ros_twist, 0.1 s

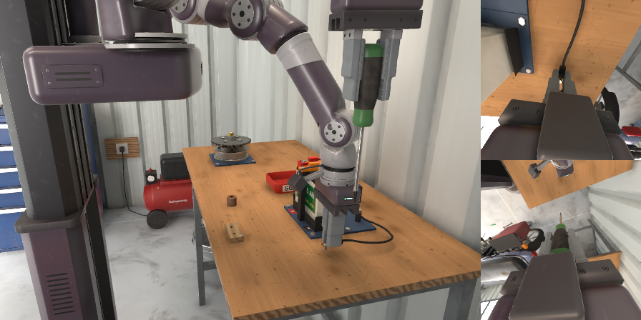R 326 -344 345, 0 0 -100, 99 -15 0, 30. L 379 -202 38, 0 0 -100, -6 -100 0, 11. Base. Camera 63 -733 395, 23 92 -31, 97 -24 -1

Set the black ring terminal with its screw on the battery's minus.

right_twist: {linear: {x: 0.000, y: 0.000, z: 0.000}, angular: {x: 0.00, y: 0.00, z: 0.00}}
right_gripper: {position: 0.000}
left_twist: {linear: {x: 0.000, y: -0.003, z: 0.173}, angular: {x: -0.03, y: 0.00, z: 0.00}}
left_gripper: {position: 0.007}
cmd_vel: {linear: {x: 0.000, y: 0.000}, angular: {z: 0.00}}
